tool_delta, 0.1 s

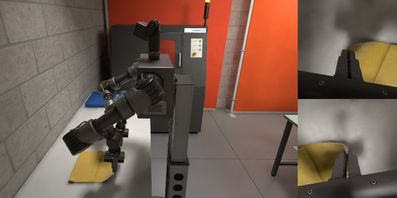R -196 850 1187, -5 100 0, 100 5 -1, 6. L -195 851 930, -5 100 0, -100 -5 1, 3. Base. Camera 934, 0 39 92, 100 -1 0

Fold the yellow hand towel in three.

R500494494499500500501 L500506495501500500499 B500500500
